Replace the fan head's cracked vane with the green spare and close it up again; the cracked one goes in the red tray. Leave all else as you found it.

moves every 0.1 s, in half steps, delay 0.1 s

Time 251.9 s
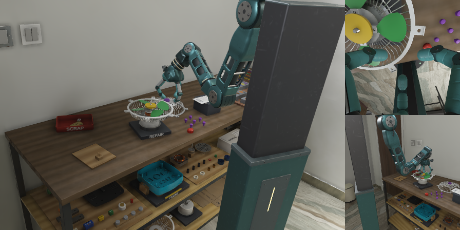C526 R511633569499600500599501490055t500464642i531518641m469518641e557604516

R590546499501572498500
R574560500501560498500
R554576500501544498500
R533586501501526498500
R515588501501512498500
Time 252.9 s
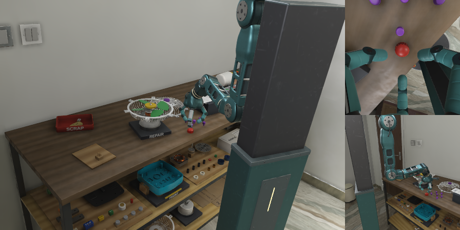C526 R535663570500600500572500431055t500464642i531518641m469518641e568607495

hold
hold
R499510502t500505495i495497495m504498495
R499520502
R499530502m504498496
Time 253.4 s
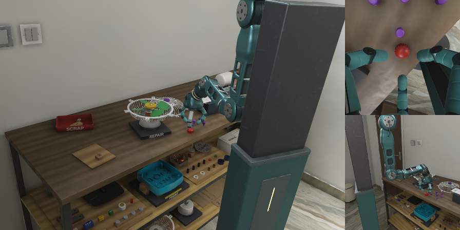C526 R535665570500600500572500431050t500467639i529517639m471517639e568607495

R499536502i497498499m503498499
R499534502m502499500
R499526502t500502500
R500520500t500498501m501499499
R501518498t500501500i496498498m504498498
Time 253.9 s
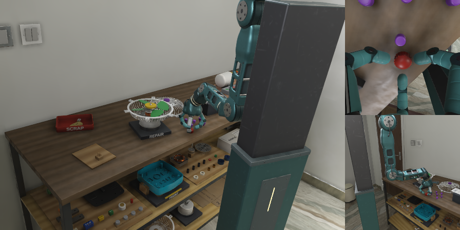C526 R534673570500600500572500431042t500470637i525514637m475515637e568607496

R500512500t500502500i500500499m500500499
R500508500t500503499i501500500m499501500
R500504500m498501501
R500502500
R500502500
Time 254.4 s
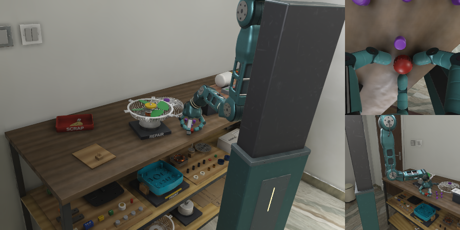C526 R534676570500600500572500431041t500471636i525514636m475514636e567607496

hold
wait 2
Rt500505500i496498500m504498500
hold
Ri496498500m504498500
Rt500503500i496498500m504498500
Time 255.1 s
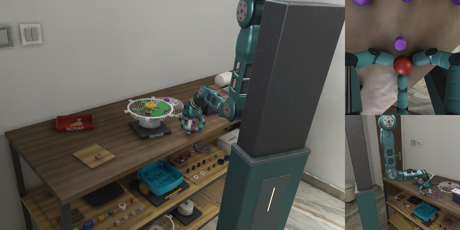C526 R534676570500600500572500431035t500475636i522513636m477513636e567607496

Ri496498500m504498500
Rt500503500i496498500m504498500
Rt500503500i496498500m504498500
Rt500500499i498499499m501499499
Rt500502497i495497496m505497496
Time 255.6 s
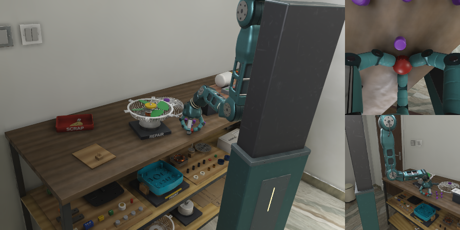C526 R534676570500600500572500431026t500478637i518511637m482511637e567607496

Rt500505496i491495494m509495494
Rt500507496i490494493m510494493
Ri491495494m509495494
Rm509495495
Rt500506497
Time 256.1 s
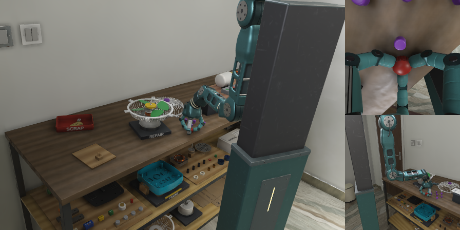C526 R534676570500600500572500431024t500479635i517510635m483510635e567607496

hold
R500498500
R500492500
R500480500
R500464500
R500444500500498500500
R498424499
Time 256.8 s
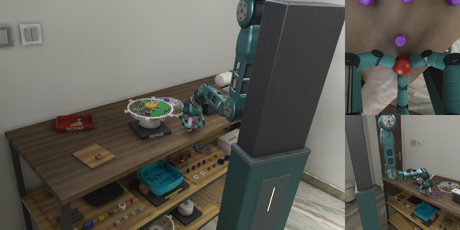C526 R534672570500600500572500431024t500479635i517510635m483510635e568607496

R494412499500496500500
R488406501500490500500
R475408501498478499500
R457418501498464499500
R438432502500450500500
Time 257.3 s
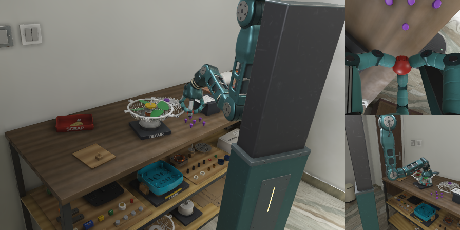C526 R532649570500600500578501438024t500479635i517510635m483510635e567607498

R420448502500434500500
R410460501498424499500
R403468500498420499500
R401472501499418502500
R401476501499416502500
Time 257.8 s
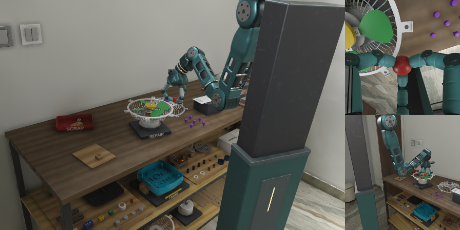C526 R511636570501600500600499493024t500479635i517510635m483510635e557604515

R405480501497420501500
R413484499497428501500
R431490499499442502500
R453494499499462502500
R476498499499480502500
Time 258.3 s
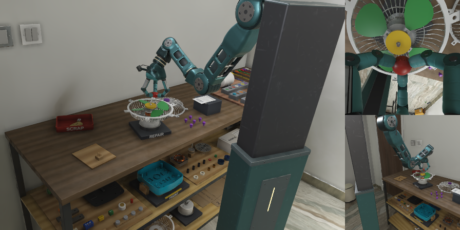C526 R487631569500600500581500558024t500479635i517510635m483510635e540595531

R491498500500490500500
hold
hold
hold
R500510500499492502500
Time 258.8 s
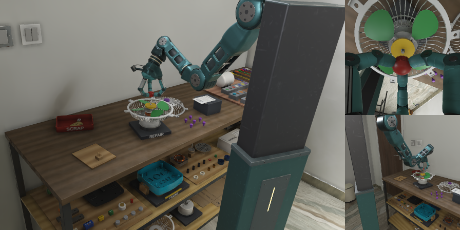C526 R484630569500600500575500567024t500479635i517510635m483510635e537593533

R500518500500482500500
R501530503500472500500
R501536503500466500500
R502534501500474500500
R500522500500484500500i492494494m508494494
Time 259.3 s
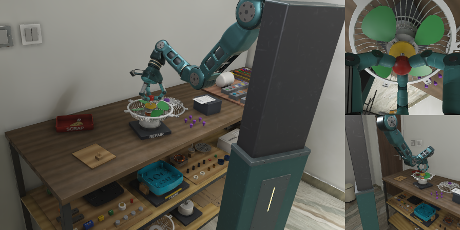C526 R484636569500600499561500579024t500479635i517510635m483510635e536592534

R500516500i492494494m508494494
R500512500i492494494m508494494
R502508501t500505498i492494494m508494495
R500504500i492493494m508494495
R500502500i492493495m508494495
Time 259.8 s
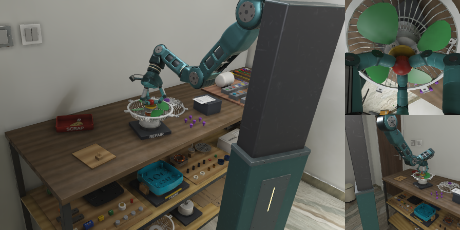C526 R484641569500600499555500583024t500479635i517510635m483510635e536591534

Ri492493494m508494495
Ri492493494m508494495
Ri492493494m508494495
R500502500501506498500i492493494m508494495
R500502500501534498500i492493494m508494495
R500502500500562500500i492493494m508494495
R500502500499578502500i492493494m508494495
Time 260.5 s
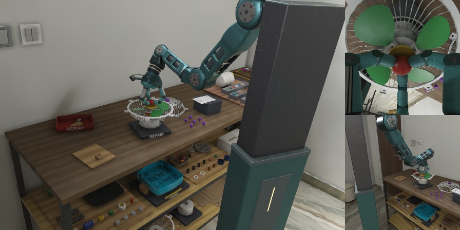C526 R484641569501600500568499573024t500479635i517510635m483510635e536592533

R502502501500582500500i492493494m508494495
R500502500500582500500i492493494m508494495
R500502500500582500500i492493494m508494495
R501502498500582500500i492493494m508494495
R501502498500580500500i492493494m508494495
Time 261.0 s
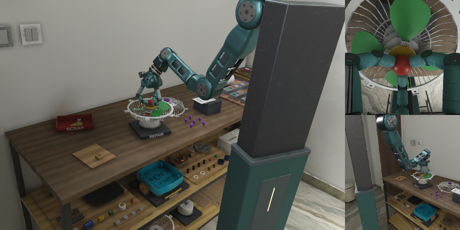C526 R484641569501600499600499508024t500479635i517510635m483510635e543599524

R501502498500580500500i492493494m508494495
R501502498502576501500i492493494m508494495
R500498500502548501500i492493494m508493495
R502494501i492493494m508493495
R502492501t500506497i492493494m508493495
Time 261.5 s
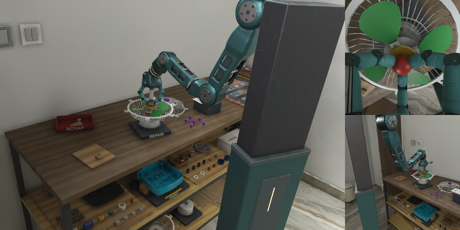C526 R484641569500600499588500452024t500479636i517510635m483510635e545602517

Ri492493494m508493494
Ri492493494m508493494
Ri492493494m508493494
Ri492493494m508493494
Ri492493494m508493494
Rt500505498i494495496m506495496
R500496500t500502499i498498499m502498499
R500500500t500499500i501500500m499500500
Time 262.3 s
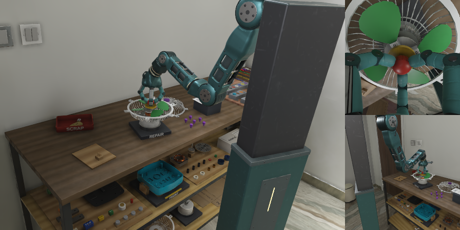C526 R484641569500600499588500452024t500479636i517510636m483510636e545602517

Rt500498500
Rt500498499i502501499m499501499
R500504500t500498499i502501499m498501499
Rt500497499i503502499m498501499
R500504500501500498500t500498500i502501500m498501500
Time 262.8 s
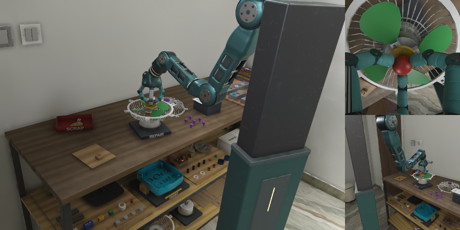C526 R484641569499600500588500452030t500476636i519511636m480512636e545602517

hold
Ri501501501
hold
R504500502t500500501
R520500510
R530500520
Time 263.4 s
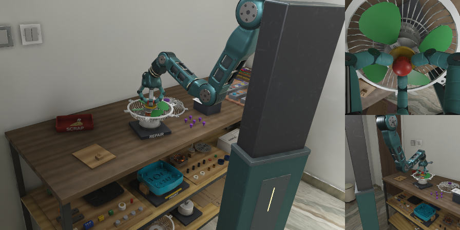C526 R484641569500600500588500452034t500474636i522512636m479512636e545602517

R507500522
R475500519m500500501
R453498505
R446500495
R466502478m507496498
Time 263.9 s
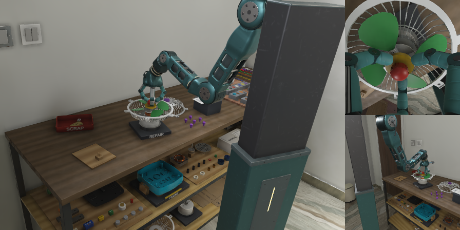C526 R484641572500600500588500453039t500474637i522513636m472516638e544600519

R494502463m506497498
R522502453m501499499
R538502452
R539502477i493496498
R533500515
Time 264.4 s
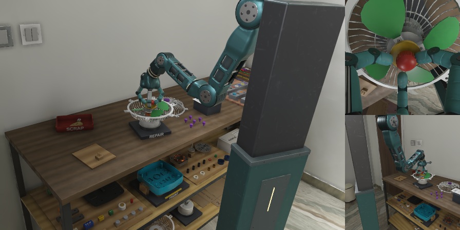C526 R484641565500600500588500452036t500474637i525514638m479512636e546603514

R526504542t500503498i499499499
R523506557t500506497i501500500
R503504547t500508497
R476498526t500506497
R453496503t500501500
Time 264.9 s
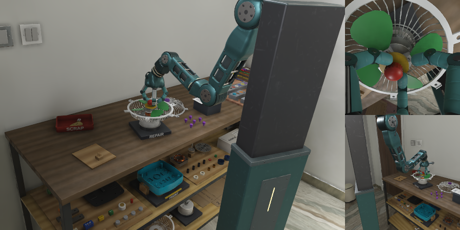C526 R487642573501600499588499452035t500474636i522512636m476514637e546602518

R443498489t500499501
R460502477t500498501m508496497
R491504464
R523502455m501499499
R540504453i494497498m499500500
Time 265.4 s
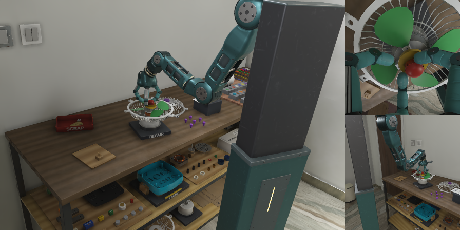C526 R479641570500600501588500452037t500475636i527516638m479512636e543601518

R539502477i493496498
R532500512
R527504540i499500500
R523504557t500506497
R505504547t500507497
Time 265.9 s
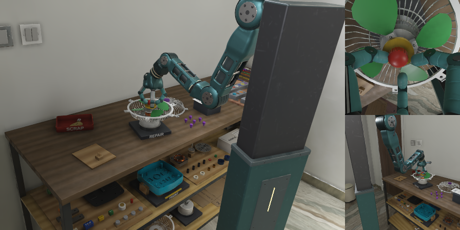C526 R486641567500600501588500453037t500469638i521512636m478513636e548603515

R477500527t500506498
R453496503t500501500
R443498489t500499501m506497499
R460502477t500498501m508495497
R493504465
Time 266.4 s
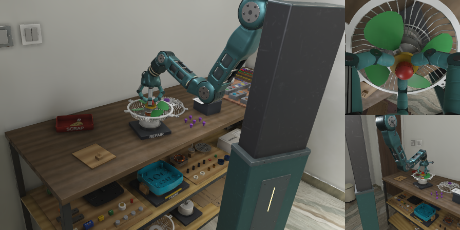C526 R481641571500600500588500452036t500476636i521512636m474515638e542600520

R523502455m501499499
R538502452m499500501
R540502475i493496498
R533502510
R527504540i499500500
